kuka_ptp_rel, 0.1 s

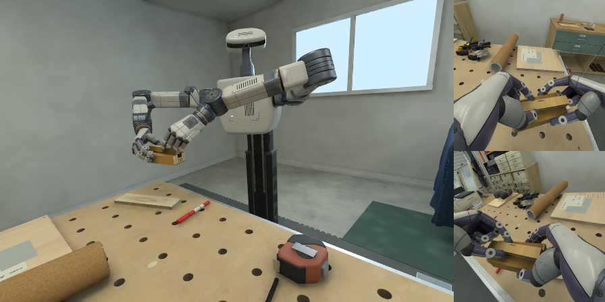R joints 100 62 -114 110 -93 13 -113, 570 -140 162, 0 79 -61, 100 1 1, 50, tips 15 15 124, 23 80 126, 6 80 125, -10 43 56, -22 42 51. L joints 102 24 -106 106 -132 42 -57, 570 -90 189, 3 -66 -75, -100 -3 -1, 6, tips 16 -32 124, 20 -60 125, 6 -45 63, -10 -43 56, -22 -42 51. Torso joints 735. Base. Camera 1129 419 338, -86 -45 -23, -45 89 -8

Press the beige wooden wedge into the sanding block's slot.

R: PTP_REL {A1 0.12, A2 -0.02, A3 -0.08, A4 -0.02, A5 0.15, A6 0.00, A7 -0.08}
R: GRIP(35.1)
L: PTP_REL {A1 0.06, A2 -0.01, A3 -0.01, A4 -0.03, A5 0.10, A6 -0.02, A7 -0.04}
L: GRIP(0.0)
L: SET_thumb({thumb_x -1.5, thumb_y 8.1, thumb_z 2.0})
L: SET_index({index_x 0.8, index_y -8.6, index_z 2.5})
